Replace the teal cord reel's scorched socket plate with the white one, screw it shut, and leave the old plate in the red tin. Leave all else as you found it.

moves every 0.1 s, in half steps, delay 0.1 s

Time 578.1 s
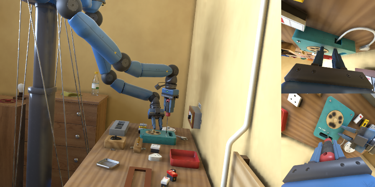C508 R545577663501600501431500572033e475511624 L534608676513570430598499518030e452539704

R500502500500386500500
R499502498500386500500
R499502498500388500500
R500504500500388500500
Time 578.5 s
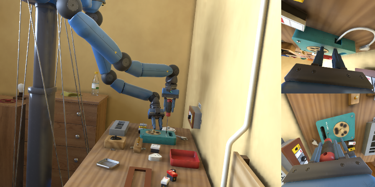C508 R545577663500600501400500494033e475510624 L534608676513570430598499518030e452539704

R500502500498388501500
R500502500500386500500
R499502498500386500500
R499504498500386500500
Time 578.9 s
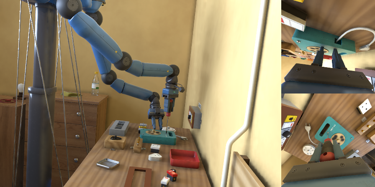C508 R545577663499600501431500427033e476509625 L534608676513570430598499518030e452539704

R500502500500386500500
R500502500498394501500
R500504500498436501500
R500504500500480500500
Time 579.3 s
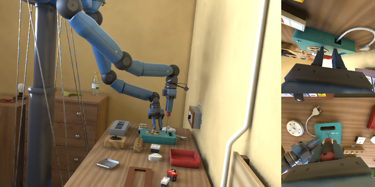C508 R545577663499600500520500402033e476509625 L534608676513570430598499518030e452539704

R499504498500496500500
hold
hold
R500500500
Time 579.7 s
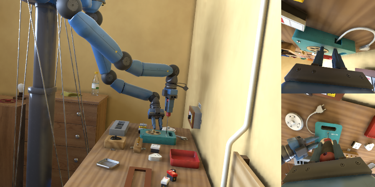C508 R545577663499600500530500405033e476509625 L534608676513570430598499518030e452539704

R500496500500510500500
R500494500501550502500
R500496500501592502500
R500498500498610501500
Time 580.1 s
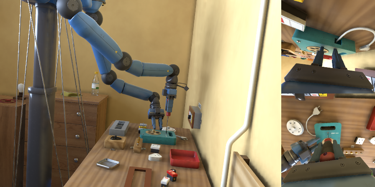C508 R545577663499600500513500401033e476510625 L534608676513570430598499518030e452539704

R500498500498612501500
R500498500500612500500
R500500500500614500500
R500500500500612500500
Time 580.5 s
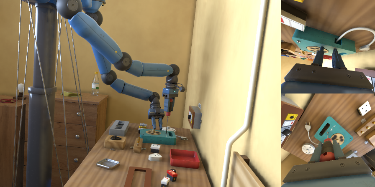C508 R545577663499600501426500432033e476510625 L534608676513570430598499518030e452539704

R500500500500612500500
R500500500500614500500
R503498501500614500500
R501498502498612501500
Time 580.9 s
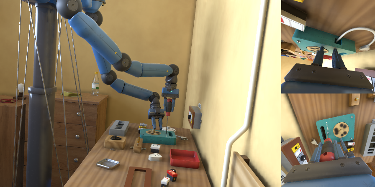C508 R545577663500600501401500513033e475511624 L534608676513570430598499518030e452539704

R500498500500612500500
R500500500500612500500
R500500500500614500500
R500498500500614500500
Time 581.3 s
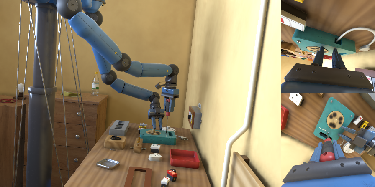C508 R545577663501600500445500584033e475511624 L534608676513570430598499518030e452539704

R500500500500612500500
R500500500500612500500
R500500500500614500500
R500500500500614500500
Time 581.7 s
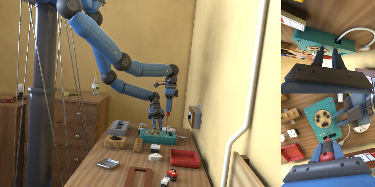C508 R545577663501600499528500596033e475511625 L534608676513570430598499518030e452539704

R500498500500614500500
R500498500500612500500
R499500498500606500500
R500504500500566500500
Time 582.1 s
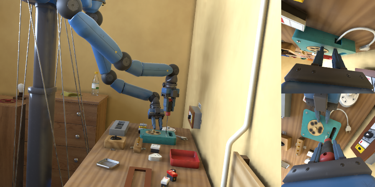C508 R545577663500600499587500550033e476510625 L534608676513570430598499518030e452539704

R500506500500514500500
R500506500500454500500
R500504500500408500500
R500502500500390500500
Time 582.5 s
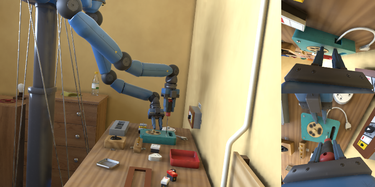C508 R545577663501600499593500537033e476510625 L534608676513570430598499518030e452538704

R500502500500386500500
R500502500500386500500
R500502500500386500500
R500502500500386500500
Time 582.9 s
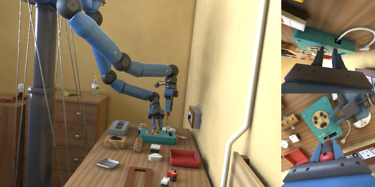C508 R545577663502600500533500594033e475511625 L534608676513570430598499518030e452539704

R500502500500386500500
R500502500500386500500
R500502500498386501500
R500502500498386501500
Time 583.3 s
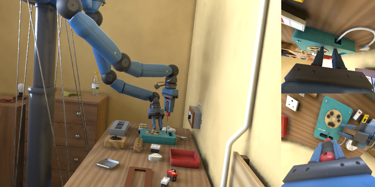C508 R545577663501600501440500580033e475511624 L534608676513570430598499518030e452539704

R500502500500386500500
R499502498500388500500
R500502500500388500500
R500502500498386501500
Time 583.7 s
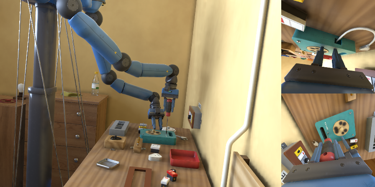C508 R545577663501600501401500516033e475511624 L534608676513570430598499518030e452539704

R500502500498386501500
R499502498500388500500
R499502498500388500500
R499502498500386500500
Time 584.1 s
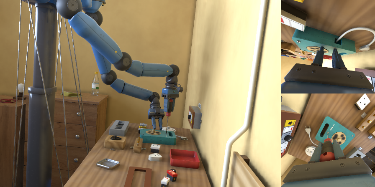C508 R545577663500600501431500427033e476510625 L534608676513570430598499518030e452539704

R500502500500386500500
R500502500500386500500
R500502500500394500500
R500502500500436500500
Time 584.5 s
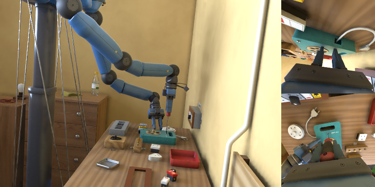C508 R545577663499600500501500400033e476509625 L534608676513570430598499518030e452539704

R500504500500478500500
hold
hold
R500498500
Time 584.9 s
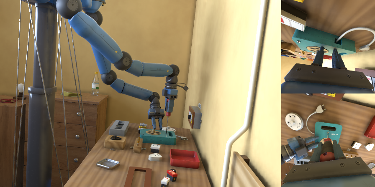C508 R545577663499600500530500405033e476509625 L534608676513570430598499518030e452539704

R500496500500510500500
R500494500499550503500
R500496500501592502500
R500498500500610500500
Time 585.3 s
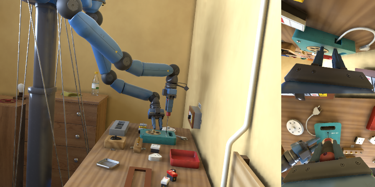C508 R545577663499600500504500400033e476509625 L534608676513570430598499518030e452539704

R500500500498612501500
R501498502498612501500
R500498500500612500500
R500500500500614500500
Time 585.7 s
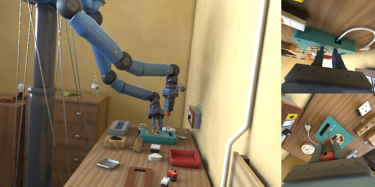C508 R545576663499600501427500432033e476509625 L534608676513570430598499518030e452539704

R500500500500614500500
R500500500500612500500
R500500500500612500500
R500498500500614500500
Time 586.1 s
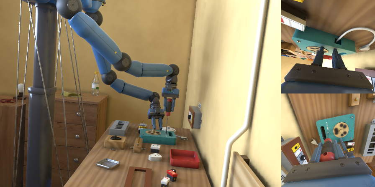C508 R545577663500600501401500512033e475511624 L534608676513570430598499518030e452539704

R500498500500614500500
R502500499500612500500
R502500499500612500500
R500498500500614500500
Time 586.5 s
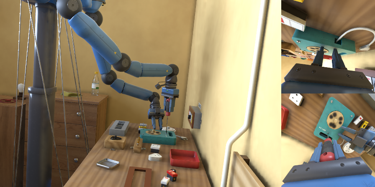C508 R545577663501600501445500584033e475511624 L534608676513570430598499518030e452539704

R500498500500614500500
R500500500500614500500
R500500500500612500500
R500500500500612500500
